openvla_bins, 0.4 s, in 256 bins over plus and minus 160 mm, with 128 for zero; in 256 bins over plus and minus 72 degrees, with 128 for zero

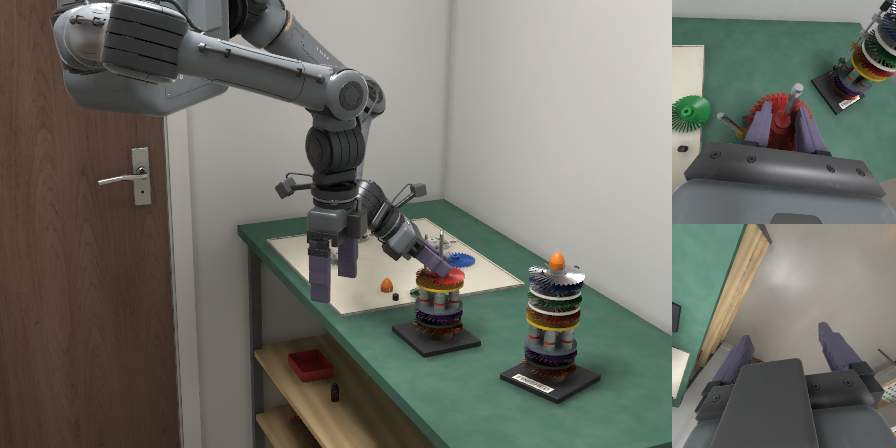R -2 86 1519, 0 94 33, -38 30 -87, 94. L 205 80 1977, 76 59 27, 8 33 -94, 34. Base. Camera 893, 0 -94 -33

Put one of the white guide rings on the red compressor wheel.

128 128 128 128 128 128 255 102 103 114 128 129 128 93 128 128 128
